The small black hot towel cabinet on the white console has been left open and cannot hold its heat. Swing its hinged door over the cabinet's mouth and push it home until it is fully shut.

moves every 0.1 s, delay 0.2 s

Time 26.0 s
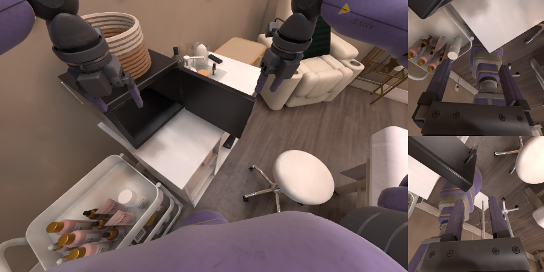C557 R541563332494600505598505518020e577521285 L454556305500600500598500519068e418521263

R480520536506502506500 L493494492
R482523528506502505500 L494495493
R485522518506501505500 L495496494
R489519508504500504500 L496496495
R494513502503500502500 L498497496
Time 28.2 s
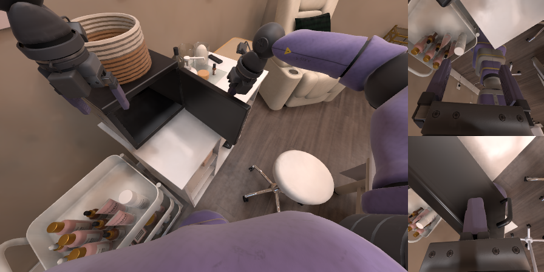C557 R517578336466593516593530521000e574530289 L449554301500600499598500519068e415521259

R457499469500496513500
R455500473500497512500
R452499477500497512500
R450499482500497512500e477506513
R449499486500497512500e472506514
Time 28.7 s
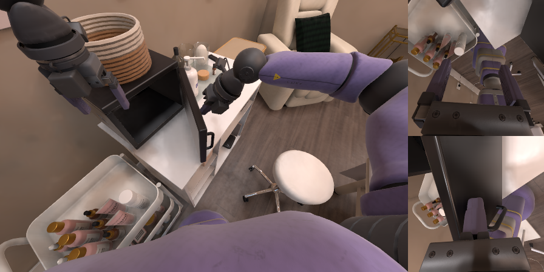C557 R494578321445583514582550526000e571533291 L449554301500600499598500519068e415521259

R449499492501497511500
R449499497501497511500
R453499501501498510500
R459499504501499509500
R466499506501499507500
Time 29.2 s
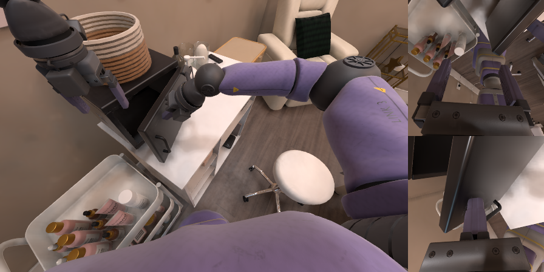C557 R466578318429570511569565531000e554537297 L449553301500600499598500519068e415520259

R472499507501499506500
R479499506501499505500
R485499505501499504500
R490499504
R494499502
